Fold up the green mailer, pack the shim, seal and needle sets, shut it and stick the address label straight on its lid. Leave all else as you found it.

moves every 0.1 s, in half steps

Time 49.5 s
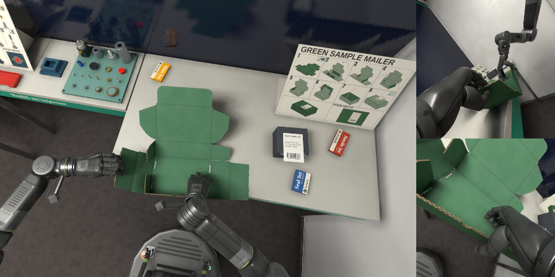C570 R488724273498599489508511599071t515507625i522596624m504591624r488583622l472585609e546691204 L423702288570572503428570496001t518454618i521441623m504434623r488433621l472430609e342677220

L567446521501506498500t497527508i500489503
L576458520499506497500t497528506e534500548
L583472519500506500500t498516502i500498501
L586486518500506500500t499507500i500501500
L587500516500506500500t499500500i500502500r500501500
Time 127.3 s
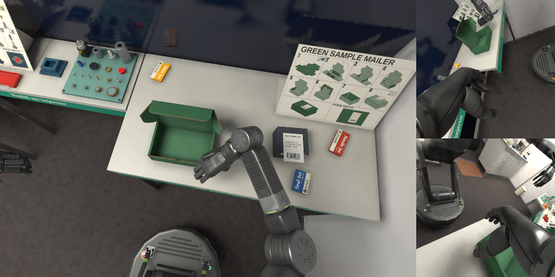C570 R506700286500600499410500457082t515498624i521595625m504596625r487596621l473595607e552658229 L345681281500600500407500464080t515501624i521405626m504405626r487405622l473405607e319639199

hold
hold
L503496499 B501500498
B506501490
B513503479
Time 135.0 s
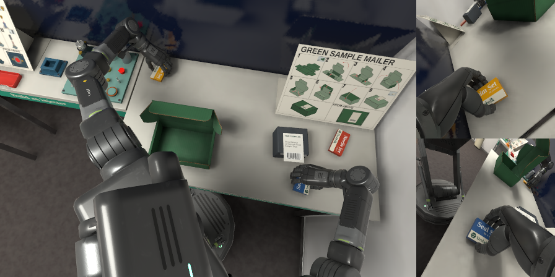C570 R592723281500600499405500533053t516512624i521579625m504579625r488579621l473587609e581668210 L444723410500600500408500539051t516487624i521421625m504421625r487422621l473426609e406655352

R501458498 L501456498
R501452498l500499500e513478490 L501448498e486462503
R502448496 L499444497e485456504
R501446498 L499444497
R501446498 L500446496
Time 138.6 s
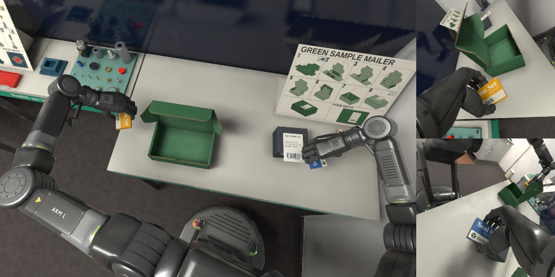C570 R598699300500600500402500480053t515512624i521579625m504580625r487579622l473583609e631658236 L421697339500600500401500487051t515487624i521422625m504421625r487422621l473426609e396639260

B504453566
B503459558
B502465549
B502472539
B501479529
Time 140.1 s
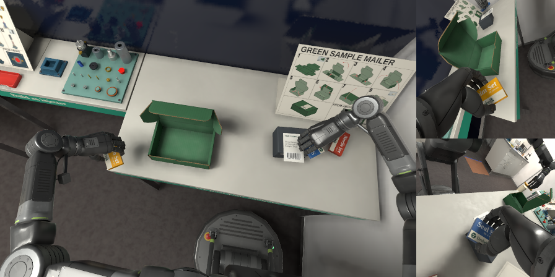C570 R597700311500600500411500455053t515512624i521579625m504580625r487579622l473583609e644658255 L415697302500600500408500462051t515487624i521422625m504421625r487422621l473426609e410638222

hold
L514498504500484500500
L526500509500468500500
L530500511500462500500
L529500513502462501500
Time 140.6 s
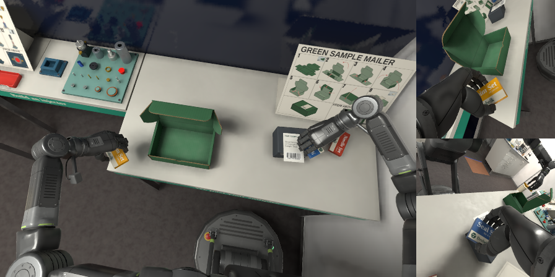C570 R596700311500600500411500455053t515512624i521579625m504580625r487579622l473583609e644658255 L419698304500600500416500445051t515487624i521422625m504421625r487422621l473426609e410644218

L528500510500464500500
L530500511500462500500
L534500513500462500500
L539502511500462500500e500502480
L551502509502462501500e499498487
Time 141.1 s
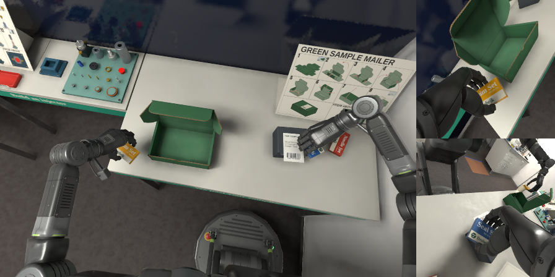C570 R596700311500600500411500455053t515512624i521579625m504580625r487579622l473583609e644658255 L427699307500600500440499420051t515487624i521422625m504421625r487422621l473426609e410647213

L566502505502466501500e499494488
L587500496501476498500t498485498i499509499r501502500
L602500490501486498500
L609500491500492500500
L609500495500494500500
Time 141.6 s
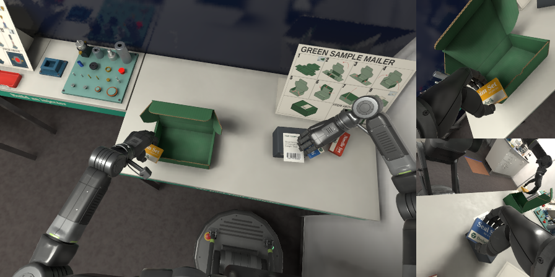C570 R596700311500600500411500455053t515512624i521579625m504580625r487579622l473583609e644658255 L450700307499600500457500410051t514487624i520422625m504421625r488421622l473426609e410644214

L599504508500488500500
Rt500515499i499491499m500497500l500499500 L583506519500482500500
L571514527500478500500t501485498e521376621
L563532532501478498500e541404625
L557552534500480496500e556452623
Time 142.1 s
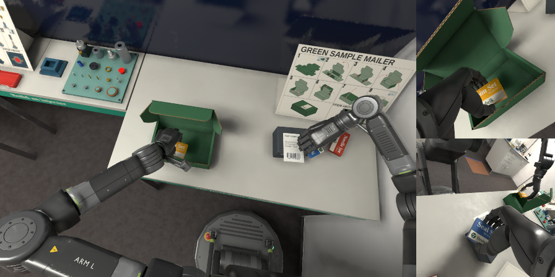C570 R596700311500600500411500455053t515512624i521579625m504580625r487579622l473582609e644658255 L472705312499600500471499404051t514487624i520422625m504421625r488421622l473426609e414619241

L537562536501480498500e555482605
L520572533501482498500e560494596
L511566525503488499500e571484592
L504554515e577472584
L502528510e558478556
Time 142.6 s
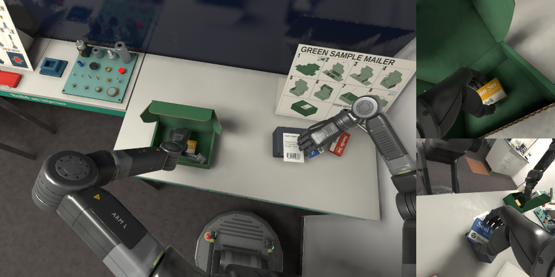C570 R596700311500600499411500455053t515512625i521579625m504580625r487579622l473582609e644658255 L478723319500600500482500402051t514487624i520422625m504421625r488421622l473426609e432613267

L501508503t501486498i500507499r500502500e525490522
L499500497500498500500t500494500i500503500m500502500r500501500
Lt500501500i500499500m500499500r500499500
L501496498l500499500
Lt500501500i500498500m500498500r500498500l500498500
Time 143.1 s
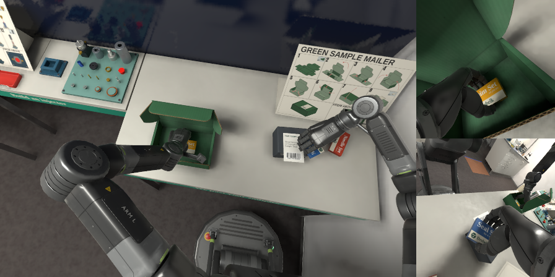C570 R596699311500600500411500455053t515512625i521579625m504580625r487579622l473582609e644659255 L478724320500600500483500401054t515489624i520421625m504421625r488421622l473426609e436612270

Lt500502500i500498500m500498500r500497500l500497500
Lt500504500i500496500m500496500r500496500l500495500
Lt500506500i500492500m500493500r500492500l500487500
Lt500504500l500490500
Lm500496500
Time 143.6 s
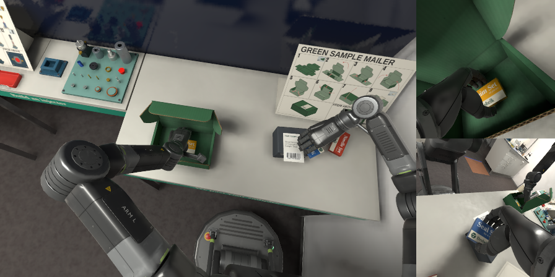C570 R596700311500600500411500455053t515512625i521579625m504580625r487579622l473582609e644659255 L478724320500600500483500401065t515494624i521414625m504414625r488414622l472414610e436612270

Ll500497499
Ll500498499
hold
Ll500499500
hold
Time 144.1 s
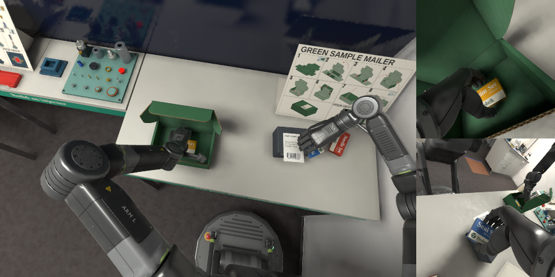C570 R596700311500600500411500455053t515512625i521579625m504580625r487579622l473582609e644659255 L478724320500600500483500401068t515495624i521412625m504412625r488411622l472409609e436612270

L501496498
L502466496
L501422494
L496402474500508500500
L489406449500520500500e482416437
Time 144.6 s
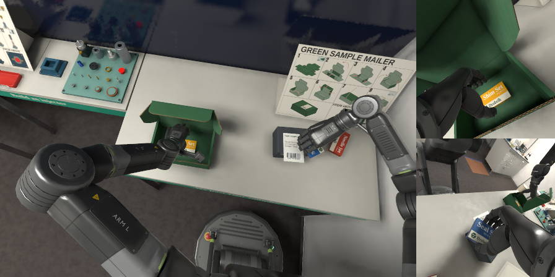C570 R597700311500600499411500455053t515512625i521579625m504580625r487579622l473582609e644659255 L477709316500600500479500402068t515495624i521411625m504412625r488411622l473409609e434601264

L495430432500528500500e475438432
L507452424501534498500m500499500r500499500e473462436
L500468430504534495500
L484472443508534491500l500499500
L471476457511528485500
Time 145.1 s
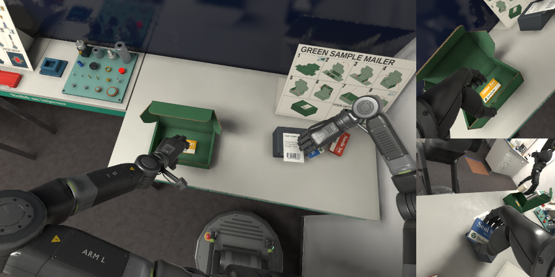C570 R597700311500600499411500455053t515512625i521579625m504580625r487579622l473582609e644658255 L475698301504600504454505412069t515495624i521411625m504411625r488411622l473409609e423593243

L468480469511522485500
L467482477510518487500t500501500i500499500m500499500r500499500
L469482480510518487500
L476480481511518485500
L478476480512520483500l500498499
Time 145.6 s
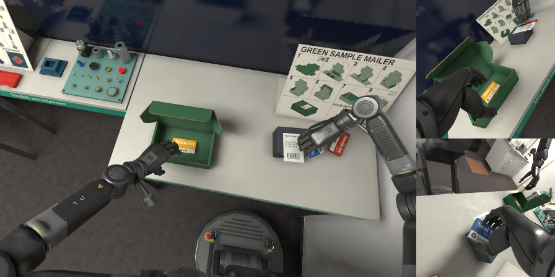C570 R596700311500600499411500455053t515512625i521579625m504580625r487579622l473582609e644658255 L467693294522597513439524425070t515496624i521411625m504411625r488410622l473410609e413603220

L486472481514522482500
L495468482515524480500t500501500i500499500m500499500r500499500
L507464484516524479500
L517462486516526479500i500498500m500499500r500499500l499496499
L526460490516526479500r500499500
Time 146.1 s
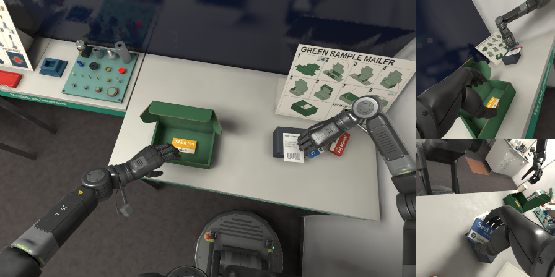C570 R596699311500600500411500455053t515512625i521579625m504580625r487579622l473582609e644658255 L469684290543588519430546445072t515497624i521409625m504410625r488409622l473410609e410610210

L534458491516526479500t500501500m500499500r500499500l499496499
L540458493516526479500
L543458492516526479500t500502500m500498500r500499500l500498499
L543458492516526479500
L542460494515524480500
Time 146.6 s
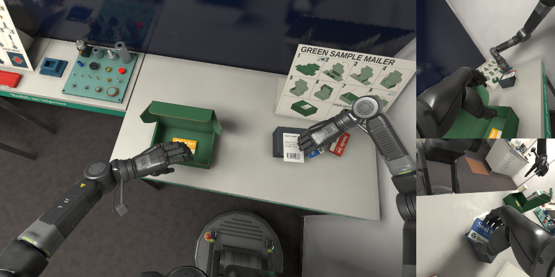C570 R596700311500600500411500455053t515512625i521579625m504580625r487579622l473582609e644658255 L480672288564575518431566471075t514498624i521409625m503408625r488408622l473406607e409615212

Rt499515498i501491499m500498500l500499500 L526476496509514489500
L511490496
L503496497501500498500l500501500
hold
L503500499500500500500
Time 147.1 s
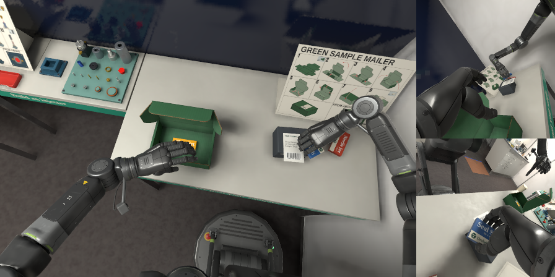C570 R596700311500600500411500455053t515512624i522579625m504580626r487579622l473582609e644658255 L482670288568571518433570475075t514499624i521409625m503408625r488408622l473407607e409617214

Ll500499500 B500501501
B499508510
L500498500 B496521527
B493534545
B491543557
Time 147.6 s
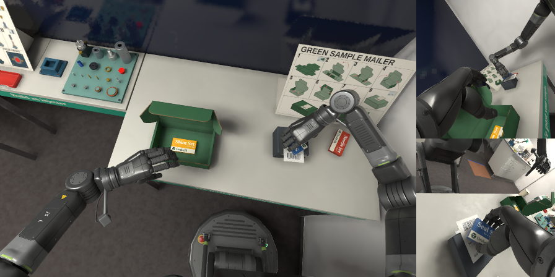C570 R582700314499600499414499449053t515512624i522579625m504580626r487579622l473582609e632658262 L470670283565572523434569470075t514499624i521409625m503408625r488408622l473406607e400617203

B491546560
B492542556
B494532543
B496518525
hold
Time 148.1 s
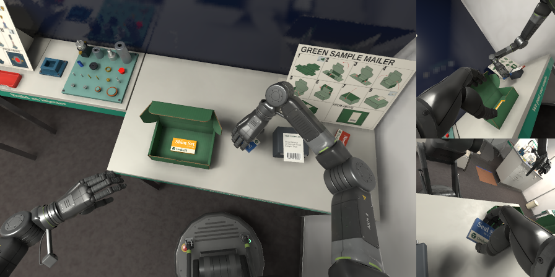C570 R538699316501600500425501434053t515512624i522579625m504580626r487579622l473582609e600658275 L433671266561571534441570459075t514499624i521409625m503408625r488408622l473406607e381617176

hold
hold
hold
Rt501515499i499492499m500497500r501496499l500499500
hold
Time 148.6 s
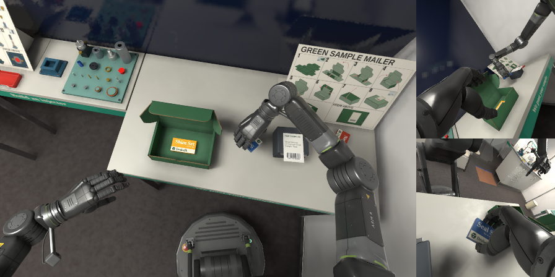C570 R539700317500600500424500434053t515512624i522579625m504580626r488579622l473581609e600658275 L434671267561572534441570459075t514499624i521409625m503408625r488408622l473406607e382617176

hold
hold
hold
hold
R494498493500516500500
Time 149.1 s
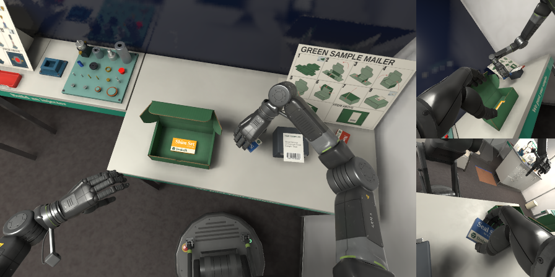C570 R539700317500600500424500435053t516511625i521579625m504580626r488579621l473581609e600658275 L435671267561572534441570459075t514499624i521409625m503408625r488408622l473406607e382617176

R487498485500532500500
R486498483500538500500
R488498484500538500500
R489498486502536501500
R489500486502536501500
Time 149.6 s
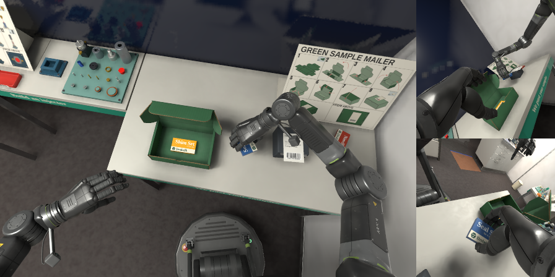C570 R536699313501600500408501462053t516512625i521579625m504580626r488579621l473581609e607662270 L435671267561572534441570459075t514499624i521409625m503408625r488408622l473406607e382617176

R487498485499538502500
R489498486499538502500
R489498486500538500500
R489500486500538500500
R489500486500536500500
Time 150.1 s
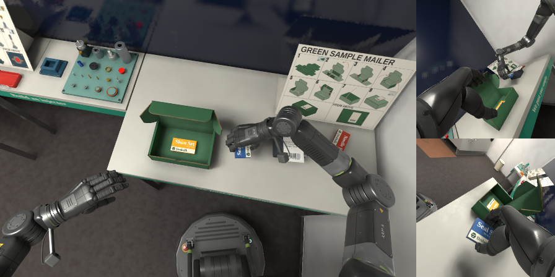C570 R532699309500600500400500496053t516512625i521579625m504580626r488579621l473581609e613665264 L434671267561572534441570459075t514499624i521409625m503408625r488408622l473406607e382617176

R490498487500538500500
R490498489500538500500
R490500489499538502500e514502489
R490498489499536502500
R490498487500536500500
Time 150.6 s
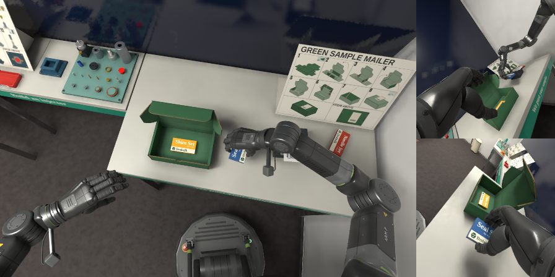C570 R528699306500600499406500534053t516512625i521579625m504580626r488579621l473581609e616666261 L434670266561572534441570459075t514499624i521409625m503408625r488408622l473406607e382617176

R490500487500538500500
R490500489500538500500
R488498488500538500500
R488498488500538500500
R490500487500538500500
